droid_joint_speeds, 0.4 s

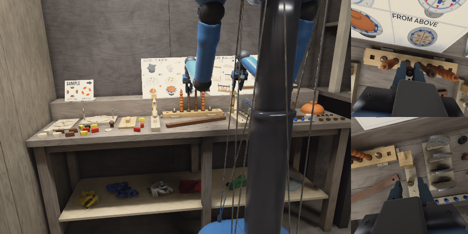R joints -26 5 119 -10 -103 22, 487 -61 213, 40 0 -92, 0 -100 0, 39. L joints 3 19 95 1 -89 -3, 630 238 186, 41 1 -91, 0 -100 -1, 19. Torso joints 823. Base. Camera -1047 484 478, 96 -8 -27, -9 -100 -3

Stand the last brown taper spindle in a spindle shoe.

[0.00, 0.00, 0.00, 0.00, 0.00, 0.00, 0.58, 0.00, -0.02, -0.05, 0.00, 0.07, 0.00, 1.00, 0.000, 0.000, 0.000, 0.000]
